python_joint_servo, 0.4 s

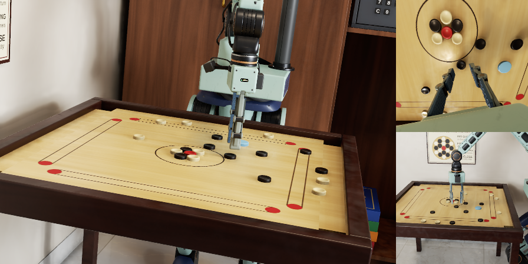R joints -11 39 -1 97 1 44 83, 542 87 52, 0 0 -100, -96 -26 0, 46. Torso joints 204. Base. Camera 1981 273 428, -95 -18 -25, -22 97 11
arm.servo_j([-0.186, 0.672, -0.025, 1.699, 0.023, 0.771, 1.453])
arm.gripper.move(0.046)
torso.move(0.204)
base.move(0.000, 0.000, 0.000)

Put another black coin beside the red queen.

arm.servo_j([-0.191, 0.697, -0.026, 1.700, 0.024, 0.745, 1.457])
